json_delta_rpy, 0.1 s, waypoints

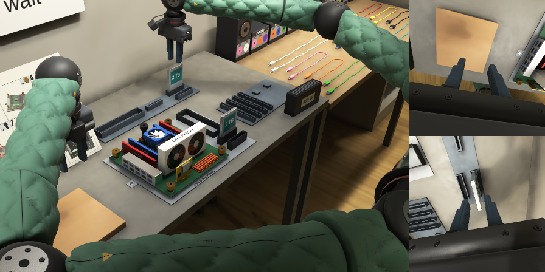R 975 -281 140, 0 0 -100, 100 -6 0, 28. L 758 336 175, 0 0 -100, -6 -100 0, 42. Camera 50 830 823, 48 -67 -57, -80 -60 3

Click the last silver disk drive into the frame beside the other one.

{"right": {"position": {"x": -0.6, "y": -0.5, "z": -41.3}, "rotation": {"roll": -0.4, "pitch": 0.0, "yaw": -0.2}}, "left": {"position": {"x": 0.1, "y": -0.2, "z": -0.1}, "rotation": {"roll": -0.3, "pitch": -0.2, "yaw": 0.1}}}
